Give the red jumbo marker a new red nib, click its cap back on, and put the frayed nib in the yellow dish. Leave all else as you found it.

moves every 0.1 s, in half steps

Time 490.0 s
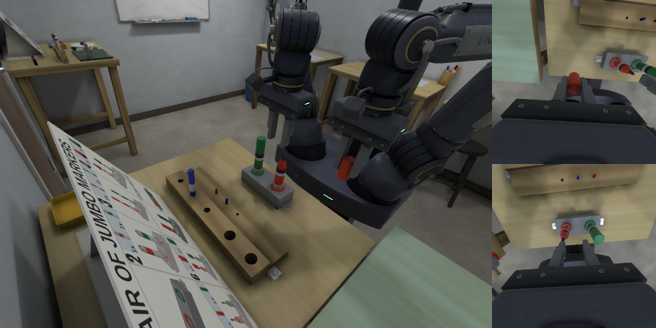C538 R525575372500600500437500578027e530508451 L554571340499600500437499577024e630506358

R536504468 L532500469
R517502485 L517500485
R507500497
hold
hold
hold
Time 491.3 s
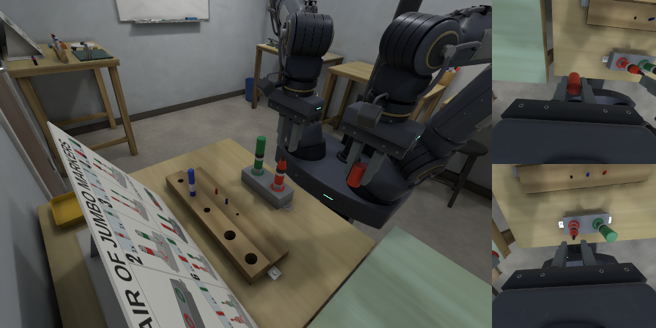C538 R529576369500600500437500577026e531508447 L557571338500600500437500577024e632506359

R498540500
R498540500
R500528502
R502514502
hold
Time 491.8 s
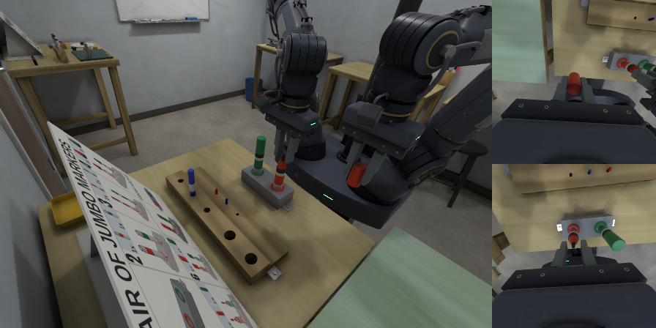C538 R528584369500600500437500577026e530509446 L557571338500600500437500578024e632506359

hold
R502498502500500500474
hold
hold
R500500500
hold
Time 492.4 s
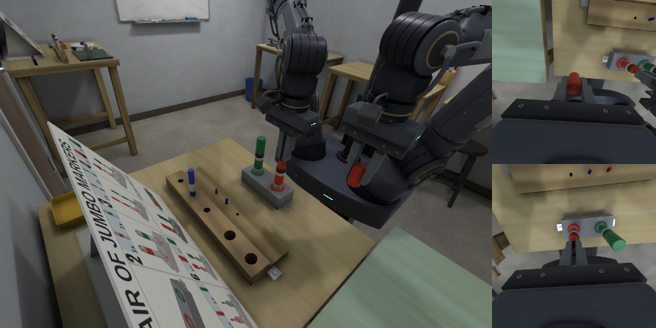C538 R528584369500600500437500577006e530509445 L557571338500600500437500578024e633506359

hold
R500498502
R500494502
R500486502
R502476502
R498474502
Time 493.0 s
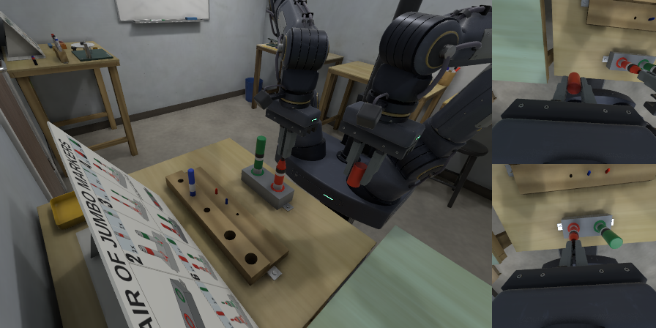C538 R528581369500600500437500577006e530509446 L557571338500600500437500578024e632506359

R473472504
R442472504
R413486510498500502500
R394504512495498505500
R386514513488494510500
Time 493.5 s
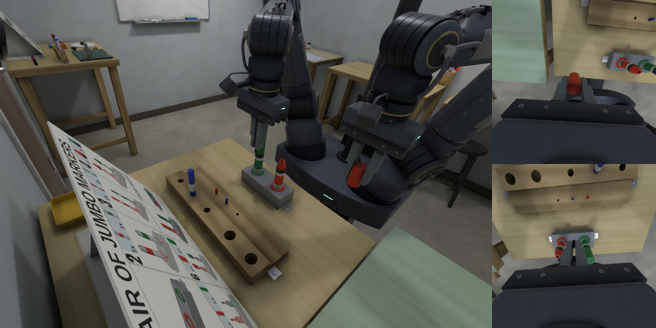C538 R508578371498600498436501577006e527510448 L557571337500600500437500578024e633506359

R385514511484490513500
R385512511483490515500
R383512510483490515500
R385514507483490515500
R384516505483490515500
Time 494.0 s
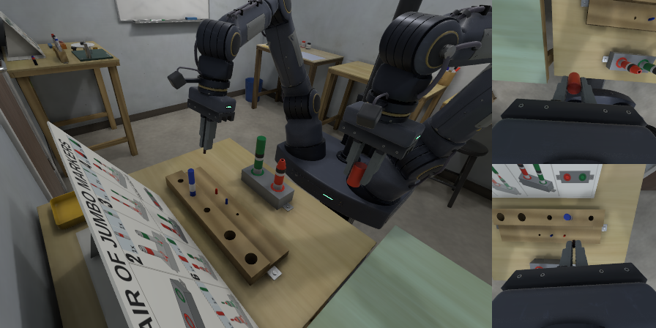C538 R478582373486597482429503570006e521512453 L557571338500600500437500578024e633506359

R384518501483490515500
R385518497481490515500
R385518495481490515500
R386520491481490515500
R387522487481490515500
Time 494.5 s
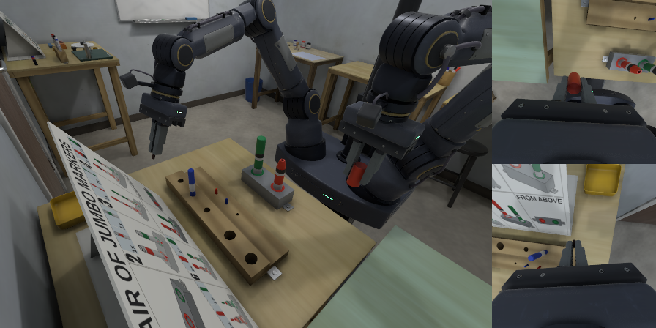C538 R447587372477591466422503562006e510518452 L557571338500600500437500577024e633506359

R389524485483490515500
R392524482481490515500 L502498500
R392524482481490515500
R398522481481490515500
R408518482481490515500
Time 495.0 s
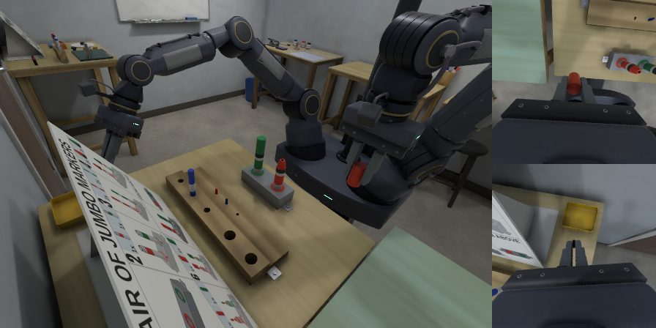C538 R418594368469581450416502554006e495533449 L557571337500600500437500578024e633506359

R432512484481490515500
R453506488484492513500
R479502492488496508500
R494498497
hold
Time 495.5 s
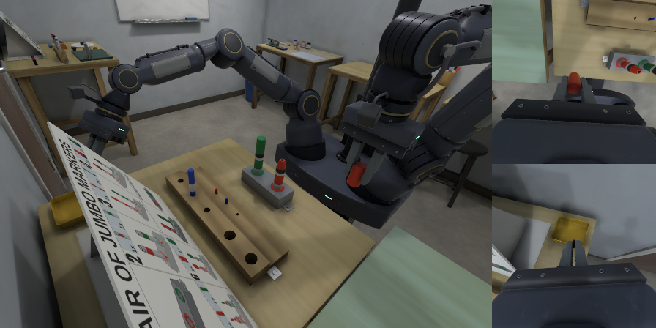C538 R409595366466573441414500550006e489541451 L557571338500600500437500578024e633506359

hold
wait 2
R504498499
hold
R504498499
hold
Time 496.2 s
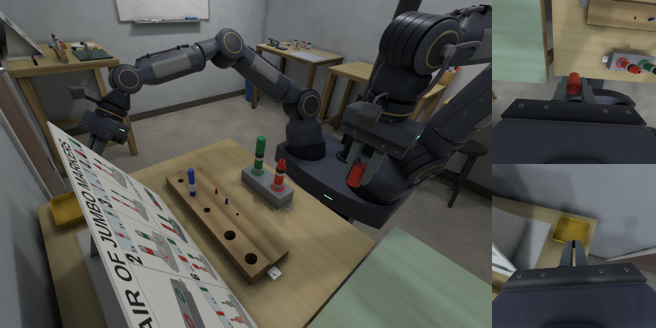C538 R410596366466573441414500550006e489541450 L557571338500600500437500578024e633506359

hold
hold
R496510489
R488524476
R478544460
R472554453
